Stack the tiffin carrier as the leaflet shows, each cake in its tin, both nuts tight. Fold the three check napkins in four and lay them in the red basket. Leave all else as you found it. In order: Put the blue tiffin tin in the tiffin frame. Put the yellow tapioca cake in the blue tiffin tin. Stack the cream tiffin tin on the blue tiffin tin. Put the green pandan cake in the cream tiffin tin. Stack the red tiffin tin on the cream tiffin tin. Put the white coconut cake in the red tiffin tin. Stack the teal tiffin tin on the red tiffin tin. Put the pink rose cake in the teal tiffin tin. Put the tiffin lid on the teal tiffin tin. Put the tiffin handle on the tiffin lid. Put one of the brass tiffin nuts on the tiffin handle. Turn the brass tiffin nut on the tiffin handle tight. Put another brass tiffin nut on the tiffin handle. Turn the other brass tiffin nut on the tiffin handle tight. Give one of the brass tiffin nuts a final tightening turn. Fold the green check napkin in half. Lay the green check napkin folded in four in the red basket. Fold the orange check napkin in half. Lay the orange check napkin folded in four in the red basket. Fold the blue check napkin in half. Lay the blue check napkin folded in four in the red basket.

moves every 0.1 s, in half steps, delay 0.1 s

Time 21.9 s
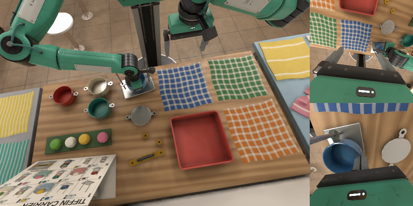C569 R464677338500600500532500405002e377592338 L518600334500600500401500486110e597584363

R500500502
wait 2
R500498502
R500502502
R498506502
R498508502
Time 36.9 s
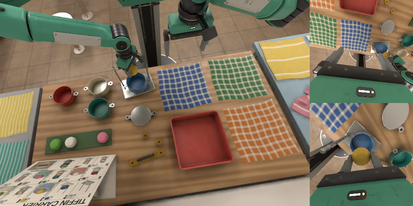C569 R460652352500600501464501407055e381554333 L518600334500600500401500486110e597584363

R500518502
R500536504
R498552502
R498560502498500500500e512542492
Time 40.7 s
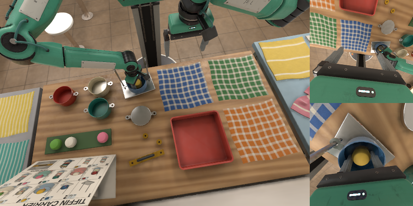C569 R460687351500600500464500407063e384583333 L518600334500600500401500486110e597584363

hold
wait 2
R500486502
R500468502
R500440502
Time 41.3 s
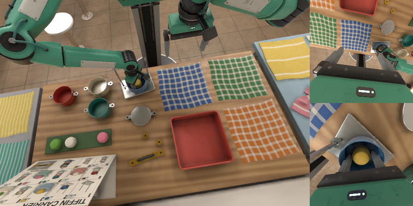C569 R460683351500600500464500407063e383582333 L518600334500600500401500486110e597584363

R500418502
R500402500e480436500
R498398502e482432502
R500394502e482428504 Le500502500
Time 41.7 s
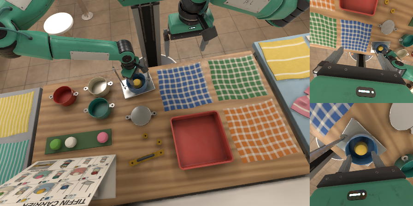C569 R460665351500600500464500407063e379570333 L518600334500600500401500486110e597584363

R500396502500500500500e482432508
R500396502e480432510
R500398502e482434512
R496398500
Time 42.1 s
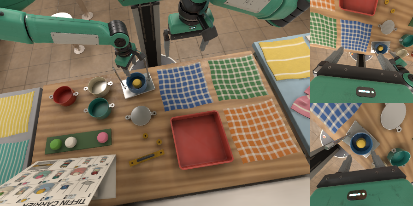C569 R460644351500600499464499407063e375555335 L518599334500600500401500486110e597584363

R488402498500500500496
R464412490500498500500
R436434483500494500495
R414462475500486502500
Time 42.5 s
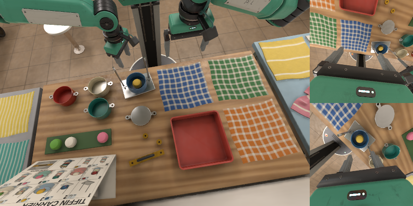C569 R453626349501600499465499406054e364546343 L518600334500600500401500486110e597584363

R404484471500480502495e403504573
R402496471500476500500e409514579
R404498471500474500495
R404498471500472502500
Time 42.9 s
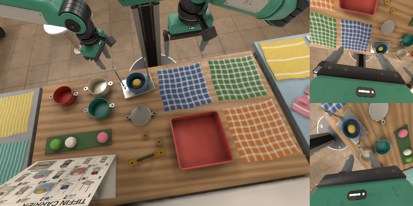C569 R432624343501600499481500402044e343549360 L517599334500600500401500486110e597584363

R404502471500472502495
R406514471500472502500
R410530473500472502496
R424554479500472502500e471528546
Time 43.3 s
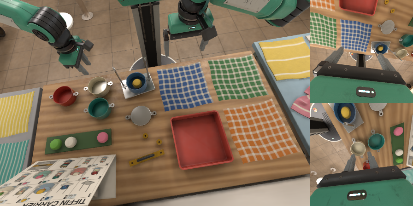C569 R413628337501600500502500400035e331556377 L517599334500600500401500486110e597584363

R444572483498474500495e482522528
R468588490498478500500
R486596498500482502500
R496600502500488502500
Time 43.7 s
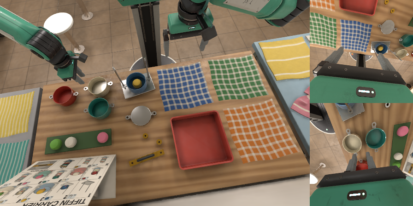C569 R404645334500600500518500402030e329561379 L517599334501600500401501486110e597584363

R500600502498494500500e516538470
R502590504
R502576504
R502554502
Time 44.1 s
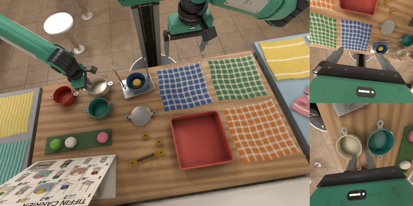C569 R404665334500600500520500402030e332567374 L517600334501600500401501486110e597584363

R502532502
R502514502
R502502502
hold
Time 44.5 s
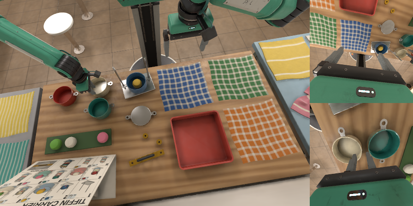C569 R404669334500600499520499402030e333569372 L517600334501600500401501486110e597584363

hold
hold
hold
R504496502
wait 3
